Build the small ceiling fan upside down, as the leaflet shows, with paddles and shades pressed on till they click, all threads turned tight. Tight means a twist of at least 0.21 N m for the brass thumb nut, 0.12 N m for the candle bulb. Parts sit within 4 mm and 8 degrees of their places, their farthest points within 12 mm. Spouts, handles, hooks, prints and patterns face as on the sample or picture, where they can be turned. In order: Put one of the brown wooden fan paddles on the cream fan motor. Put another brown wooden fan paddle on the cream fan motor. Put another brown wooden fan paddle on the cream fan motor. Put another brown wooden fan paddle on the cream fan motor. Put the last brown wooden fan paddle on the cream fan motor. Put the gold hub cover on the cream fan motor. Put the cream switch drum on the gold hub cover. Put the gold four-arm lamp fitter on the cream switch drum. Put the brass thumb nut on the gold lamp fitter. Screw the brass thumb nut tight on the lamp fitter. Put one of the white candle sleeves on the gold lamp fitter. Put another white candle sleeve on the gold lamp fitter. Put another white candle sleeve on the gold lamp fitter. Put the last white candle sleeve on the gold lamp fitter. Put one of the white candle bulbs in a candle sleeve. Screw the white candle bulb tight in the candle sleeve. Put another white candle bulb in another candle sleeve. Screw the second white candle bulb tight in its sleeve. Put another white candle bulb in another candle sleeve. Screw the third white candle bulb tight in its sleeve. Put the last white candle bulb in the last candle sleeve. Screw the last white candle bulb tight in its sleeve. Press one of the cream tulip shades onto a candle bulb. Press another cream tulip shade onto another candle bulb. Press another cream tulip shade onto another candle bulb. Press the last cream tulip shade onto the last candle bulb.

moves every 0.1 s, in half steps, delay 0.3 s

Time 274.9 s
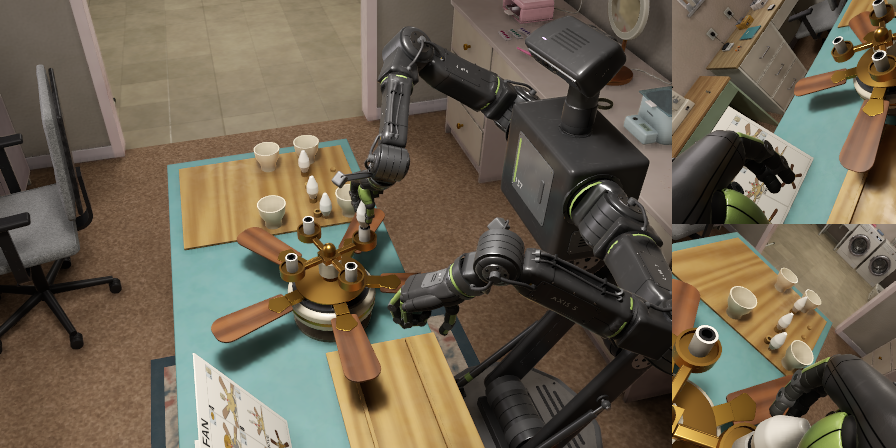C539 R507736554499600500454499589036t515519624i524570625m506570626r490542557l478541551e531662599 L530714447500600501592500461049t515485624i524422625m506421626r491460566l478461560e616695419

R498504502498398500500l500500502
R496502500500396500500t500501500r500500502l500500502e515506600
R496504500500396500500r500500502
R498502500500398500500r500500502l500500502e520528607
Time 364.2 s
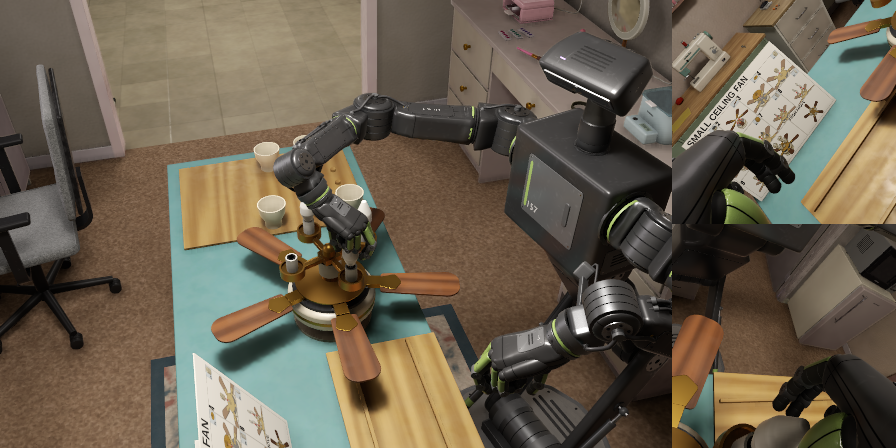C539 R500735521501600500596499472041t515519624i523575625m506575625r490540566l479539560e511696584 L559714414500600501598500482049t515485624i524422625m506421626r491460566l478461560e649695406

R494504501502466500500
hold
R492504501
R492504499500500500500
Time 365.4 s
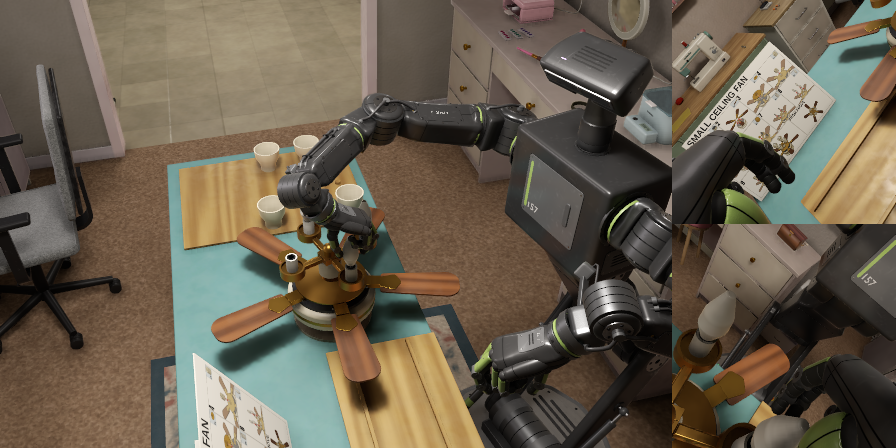C539 R500735521500600500594500534033t515523624i523570625m506571625r490540566l479539560e514688569 L560714414500600501598500482049t515485624i524422625m506421626r491460566l478461560e649695406

R494504499500504500500i500501500m500496500
R494504499500508500500t501508499i500498499m500498499r500500499
R494504499500518500500t501516497i499494498m500495498r500500497l500500498e499484524
R494504499500536500500t502517496i499492498m500494497l501500497
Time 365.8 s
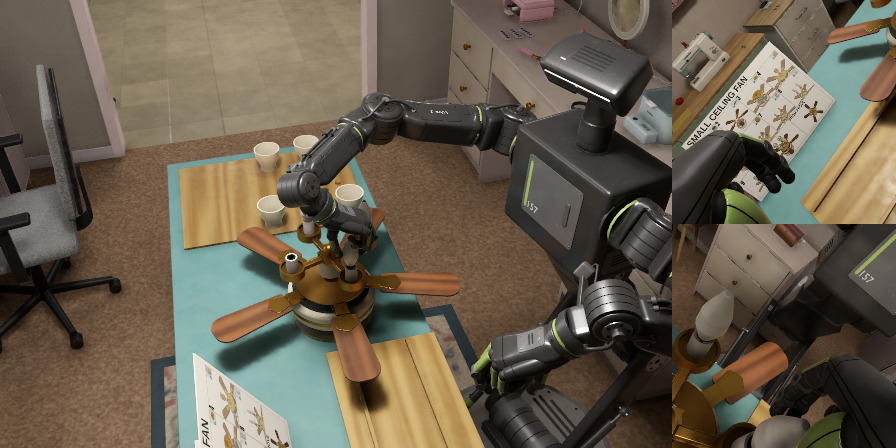C539 R500735521500600500595500532030t515522624i524567626m506567625r490540566l479539560e514688569 L560714414500600501598500482049t515485624i524422625m506421626r491460566l478461560e649695406

R494502499500568500500t502514497r500500497
R494502499500592500500t502515496i499492498m499492497r500500497l501501497e498486592
R496504500498602500500t502517496i499491498m499491497r500500497
R496504500498604500500t502519495i499490497m499490497r500500497l500500498
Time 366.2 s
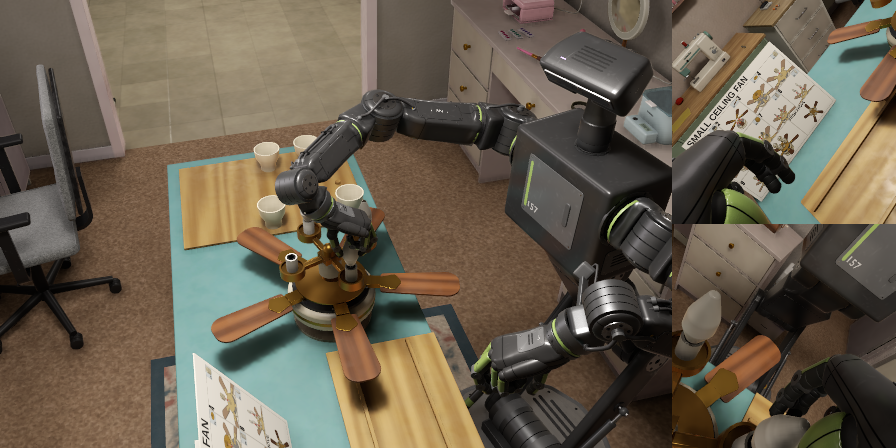C539 R500735521499600500598501518027t514524624i524566625m507566625r490540564l479539558e514687572 L559714414500600501598500482049t515485624i524422625m506421626r491460566l478461560e649695406

R494502499498604500500t502521494i498489497r500500497l500500498
R494502499500604500500l500500498
R494504499498602500500r500501497l500501498
R494504499498600500500m500490496l500501498e537460579
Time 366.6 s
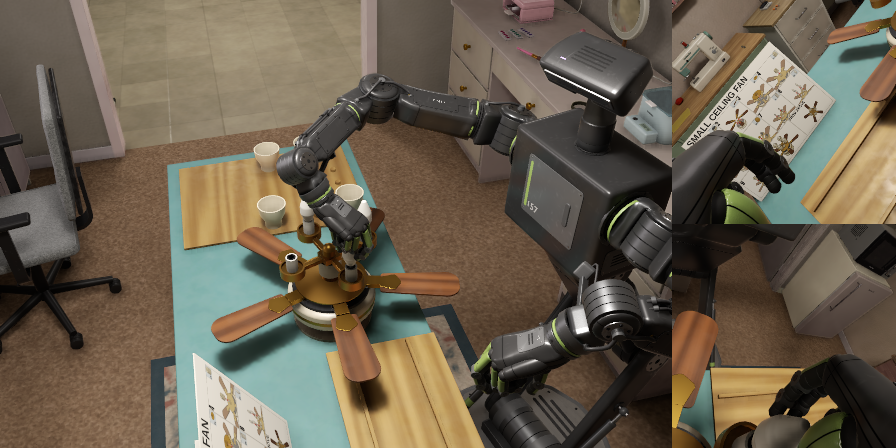C539 R500735520499600500585501448026t514525624i524566625m506566625r490540560l479540555e514686591 L559714414500600501598500482049t515485624i524422625m506421626r491460566l478461560e649695406

R494502499498594500500
R494502499498588500500r499501499l500501499e542432537
R494502499498578500500
R494502499500570500500
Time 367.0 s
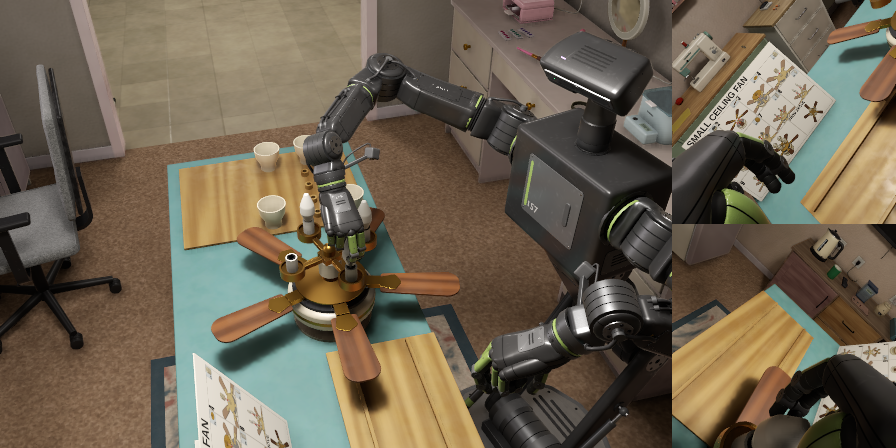C539 R500735520500600500517501401026t515525624i523566625m506565625r490541557l479541552e521679611 L560713414500600501598500482049t515485624i524422625m506421626r491460566l478461560e649695406

R494504499500568500500r500502499e552400468
R494502499500566500500
R494502501500562498500e545426457
R494502501500562498500e525460473
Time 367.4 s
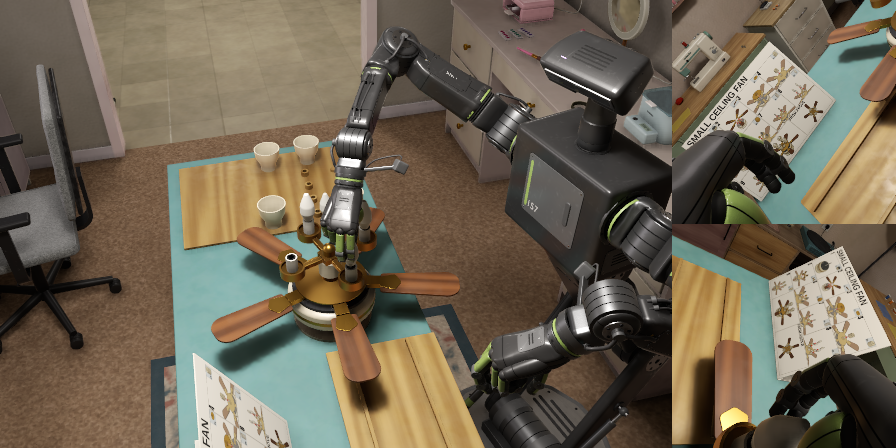C539 R500736520500600500461500408026t514525624i523565625m506565625r490542556l478541551e529662608 L560714414500600501598500482049t515485624i524422625m506421626r491460566l478461560e649695406

R494504501500570500500e504486478
R494504499500586500500e485508474
R494504499500598500500e470526462
R494504501500604500500e466530446
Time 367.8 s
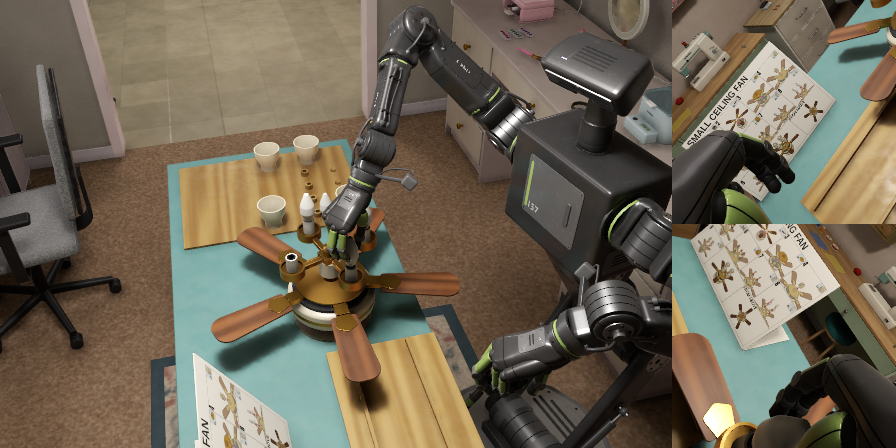C539 R500736520500600500423500436026t514525624i523565625m506566625r490543556l478542551e532653600 L560714414500600501598500482049t515485624i524422625m506421626r491460566l478461560e649695406

R494504501500604500500
R494504501500604500500
R496504502500604500500
R496504502500606498500
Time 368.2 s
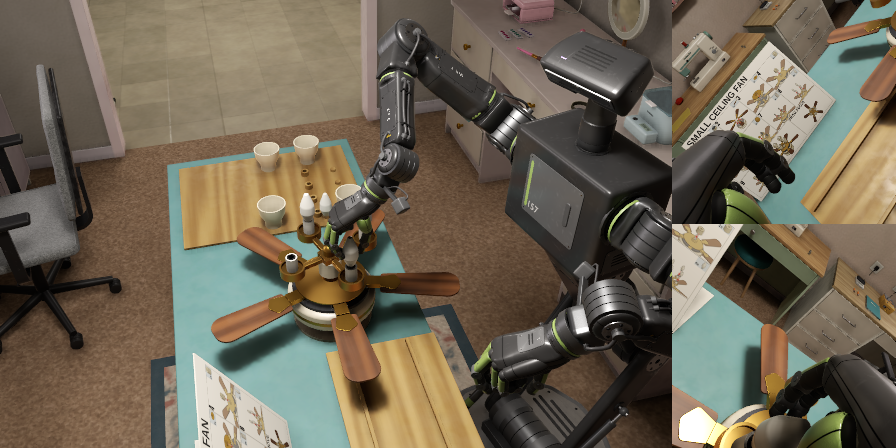C539 R499736520500600499400500493026t514525624i523565625m506565625r490543556l478542551e527658592 L560714414500600501598500482049t515485624i524422625m506421626r491460566l478461560e649695406

R496504502500606498500
R496504502500604498500e492528443
R498504500500584498500
R498504500500544498500
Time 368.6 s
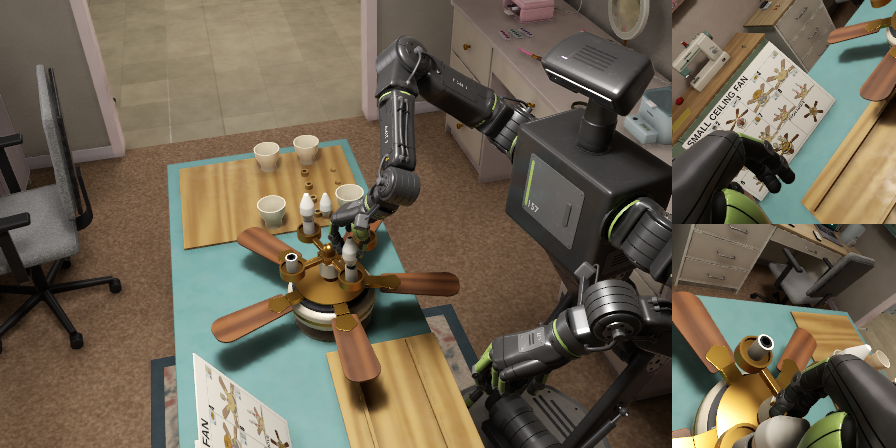C539 R499736521499600499424500564026t514524624i523565625m506565625r490543556l478542551e526660573 L560714414500600501598500482049t515485624i524422625m506421626r491460566l478461560e649695406

R496504500500514498500
Rt505522494m500491497
hold
R496502500500498498500t502512497i499495498m500495498
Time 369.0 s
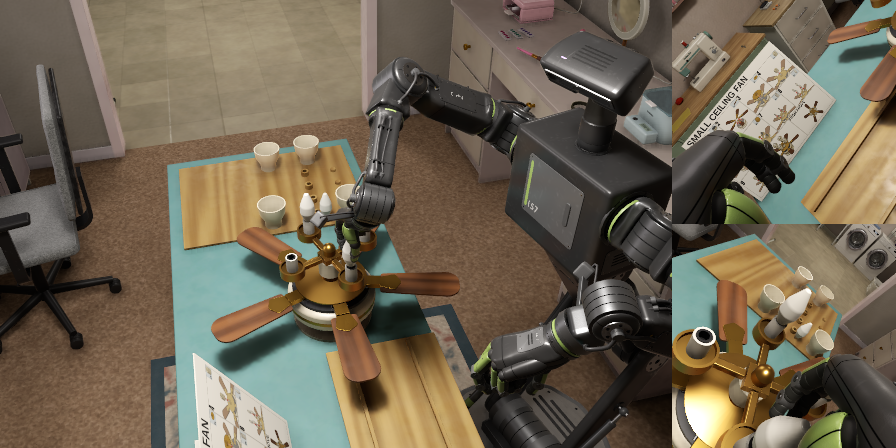C539 R499736521499600500471500596026t513524624i523565625m506565625r490543556l478542551e524665564 L559714414500600501598500482049t515485624i524422625m506421626r491460566l478461560e649695406

R496504500500494498500t499501500i500499500m500499500
R496504500500490500500t499498500i500502500m500502500
R496502500498486500500t499496500i500504500m500504500
R496504500498466500500t500494500i500508500m500508500r500499502l500499501
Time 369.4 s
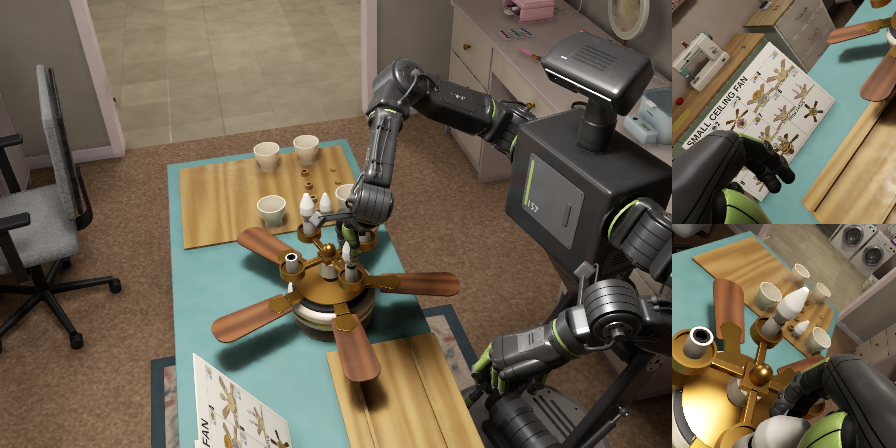C539 R499736521500600500471500596026t514524624i523565625m506566625r490543556l478542551e524666564 L560714414500600501598500482049t515485624i524422625m506421626r491460566l478461560e649695406

R496504500500432500500t501495500i500507500m500508500r500498504l500499503
R496502500500406500500t501498500m500505500r500496505
R496502500500396500500t501501500r500499506l501499505e507474579
R496502500500396500500r500500504
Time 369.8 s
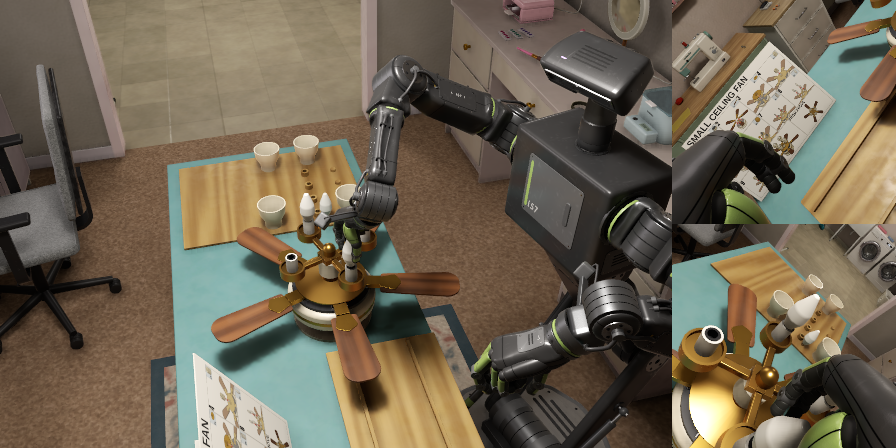C539 R499736521499600499457500591035t513520624i523570625m506570625r490543556l478541551e524665566 L559714414500600501598500482049t515485624i524422625m506421626r491460566l478461560e649695406

R496504500500396498500r500501503l500500503
R496504500500396498500r500500502l500500502e502508605
R496504500500396500500r500500502
R498502500498398500500e507528601
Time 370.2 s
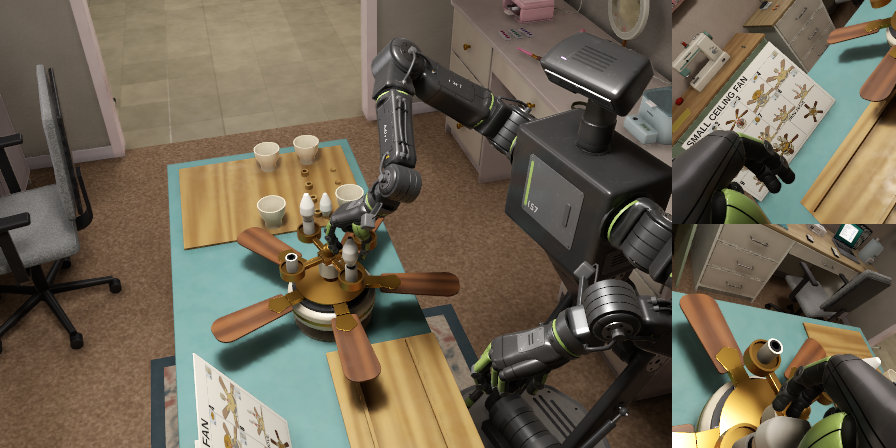C539 R499736520500600500404500529041t514519624i524575625m506575625r490541563l479540557e523663587 L560714414500600501598500482049t515485624i524422625m506421626r491460566l478461560e649695406

R498502500498404498500l500500501
R496502500500410500500
R496504500500416500500r500499501
R496504500500420498500l501499501
